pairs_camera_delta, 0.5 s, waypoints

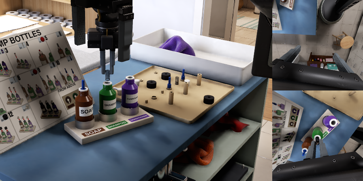R -84 -62 1284, -2 91 40, 100 1 3, 13. L -64 -81 786, -3 91 40, 71 30 -64, 110. Base. Camera 650, 3 -91 -40

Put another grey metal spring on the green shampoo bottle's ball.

R: position x=+0 y=+1 z=+0 rotation rx=+0.0 ry=+0.0 rz=+0.1 grip=-3 | L: position x=+0 y=+0 z=-1 | base forward=+0 left=+0 turn_left=+0.0
